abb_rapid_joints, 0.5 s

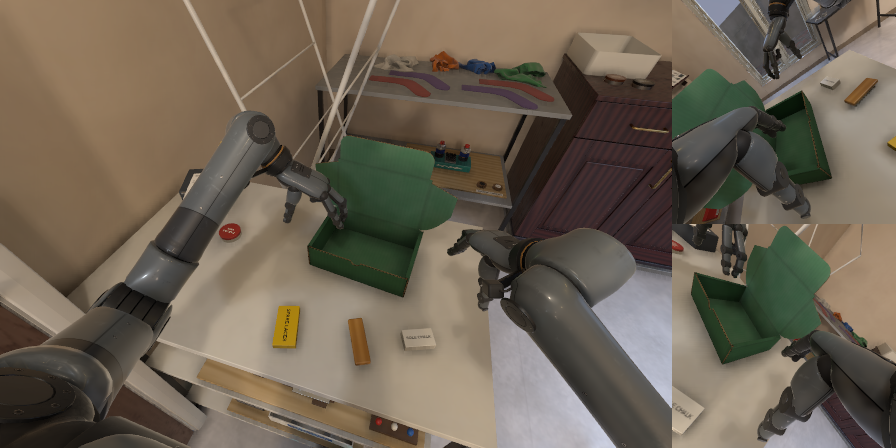R joints 15 39 -28 132 27 -79 28, 516 -117 927, 10 4 -99, 90 42 10, 96, tips 17 -13 122, 29 102 125, 6 107 124, -13 40 66. L joints 29 35 -4 101 77 -97 -45, 564 209 931, 0 -6 -100, -20 98 -5, 96, tips 17 13 122, 29 -105 124, 6 -107 125, -13 -40 67. Torso joints 626. Base. Head 17 45. Camera 128 24 1384, 68 21 -70, 29 -96 0
T_ROB_R: MoveAbsJ [15.4,39.1,-27.8,132.2,27.1,-79.1,27.9], vmax, fine, tool0;
T_ROB_R: g_MoveTo 96.0;
T_ROB_R: Set_thumb [16.5,-12.8,121.8];
T_ROB_R: Set_index [28.6,101.8,124.8];
T_ROB_R: Set_middle [5.6,107.0,124.4];
T_ROB_R: Set_ring [-13.1,40.1,66.4];
T_ROB_L: MoveAbsJ [28.8,35.2,-4.3,100.9,76.5,-97.4,-44.6], vmax, fine, tool0;
T_ROB_L: g_MoveTo 96.0;
T_ROB_L: Set_thumb [16.6,13.1,121.8];
T_ROB_L: Set_index [28.9,-104.8,123.9];
T_ROB_L: Set_middle [5.6,-107.2,124.8];
T_ROB_L: Set_ring [-13.1,-40.3,66.6];
Set_torso [626.4];
Set_base [0.0,0.0,0.0];
Set_head [17.1,44.8];

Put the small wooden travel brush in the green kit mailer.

T_ROB_R: MoveAbsJ [15.5,39.1,-27.8,132.1,27.1,-79.1,27.8], vmax, fine, tool0;
T_ROB_R: g_MoveTo 70.5;
T_ROB_R: Set_thumb [16.6,6.2,123.6];
T_ROB_R: Set_index [27.6,92.2,124.5];
T_ROB_R: Set_middle [5.6,91.6,124.4];
T_ROB_R: Set_ring [-13.1,40.1,65.8];
T_ROB_L: MoveAbsJ [21.7,33.0,-6.4,113.8,71.5,-94.5,-32.5], vmax, fine, tool0;
T_ROB_L: g_MoveTo 78.2;
T_ROB_L: Set_thumb [16.6,0.0,124.1];
T_ROB_L: Set_index [27.5,-92.2,125.2];
T_ROB_L: Set_middle [5.6,-92.8,124.8];
T_ROB_L: Set_ring [-13.3,-40.5,66.0];
